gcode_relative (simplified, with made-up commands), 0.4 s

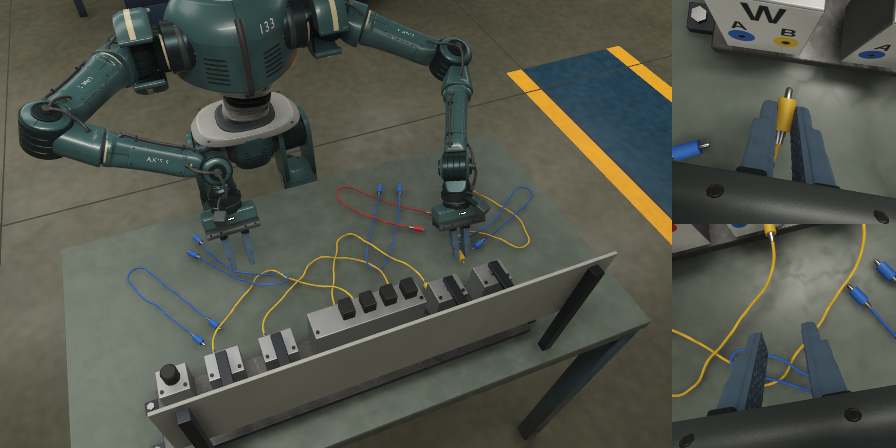R 490 -126 145, 50 1 -87, 2 -100 0, 28. L 582 363 66, 50 -3 -87, -8 -100 -2, 13. Base. Camera 1151 -148 1056, -59 21 -78, 34 94 0

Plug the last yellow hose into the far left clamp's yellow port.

T2 G91 G1 X9.8 Y-1.7 Z-7.3 A0.0 B0.0 C3.3 S0.0
